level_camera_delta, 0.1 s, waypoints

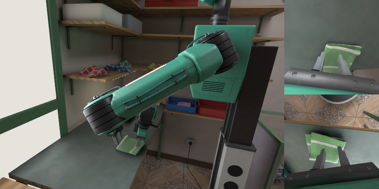R 3 511 787, -20 96 22, -5 21 -98, 34. L -110 518 805, 22 96 18, 27 -23 93, 35. Base. Camera 1387, 1 28 96, 100 -5 0

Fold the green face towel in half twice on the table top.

R505496506498492502500 L502500502500500500500 B500500500
